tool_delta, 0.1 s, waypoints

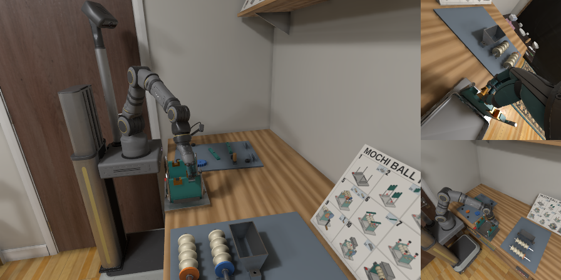R -92 436 792, -2 97 26, 20 26 -95, 8, tips 13 31 104, 20 52 105, 5 51 104. Base. Camera 1391, -2 37 93, 100 5 0

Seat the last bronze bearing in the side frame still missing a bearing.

R501500500508504499493t503511496i499495499m500496498 B500501500
